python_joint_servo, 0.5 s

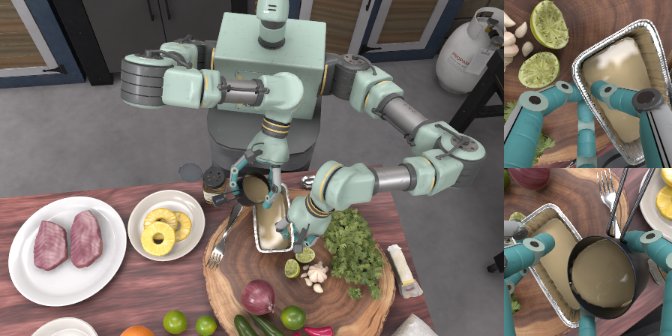R joints 129 4 -94 122 -124 114 45, 401 13 158, 60 -15 -79, -70 -57 -43, 77, tips 0 -45 146, 41 23 147, -41 23 147. L joints 108 37 -90 108 -101 98 -35, 467 104 101, 6 -25 -97, 22 -94 26, 6, tips 0 12 146, 7 -6 146, -9 -8 145. Torso joints 270. Camera 845 38 1019, -51 -5 -86, -12 99 2
right.servo_j([2.253, 0.072, -1.634, 2.131, -2.168, 1.998, 0.787])
right.gripper.move(0.077)
right.move_thumb(0.000, -0.045, 0.146)
right.move_index(0.041, 0.023, 0.147)
right.move_middle(-0.041, 0.023, 0.147)
left.servo_j([1.889, 0.651, -1.563, 1.880, -1.769, 1.707, -0.610])
left.gripper.move(0.006)
left.move_thumb(0.000, 0.012, 0.146)
left.move_index(0.007, -0.006, 0.146)
left.move_middle(-0.009, -0.008, 0.145)
torso.move(0.270)

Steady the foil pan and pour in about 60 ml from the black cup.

right.servo_j([2.286, 0.052, -1.674, 2.125, -2.156, 1.952, 0.602])
right.gripper.move(0.062)
right.move_index(0.009, 0.019, 0.138)
right.move_middle(-0.008, 0.018, 0.138)
left.servo_j([1.890, 0.650, -1.563, 1.880, -1.769, 1.708, -0.609])
left.gripper.move(0.000)
left.move_thumb(0.000, 0.007, 0.144)
left.move_index(0.005, -0.002, 0.143)
left.move_middle(-0.007, -0.004, 0.144)
